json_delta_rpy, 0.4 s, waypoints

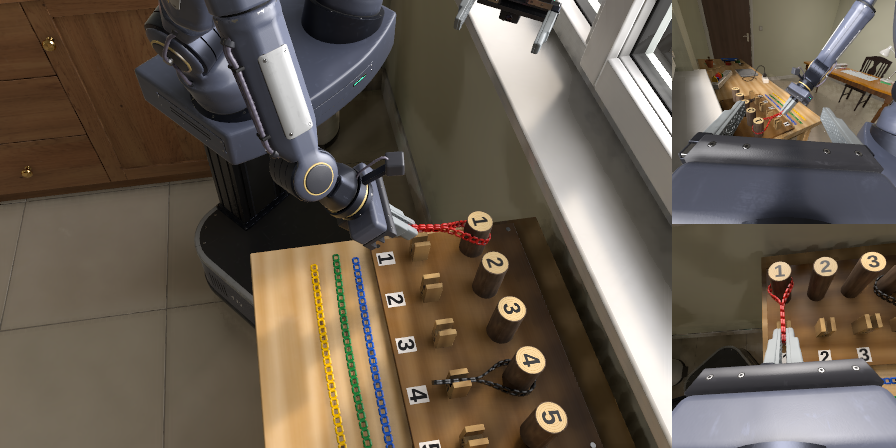R 467 -170 82, 43 52 -74, 77 -64 0, 6. L 414 95 263, 26 -96 -10, -96 -27 3, 110. Camera 722 -611 801, -39 43 -82, 75 67 -1

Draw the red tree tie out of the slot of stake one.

{"right": {"position": {"x": 2.9, "y": 4.3, "z": 71.3}, "grip": 0.06}, "left": {"position": {"x": -0.2, "y": 0.0, "z": 0.1}, "rotation": {"roll": 0.0, "pitch": -0.1, "yaw": 0.0}}}
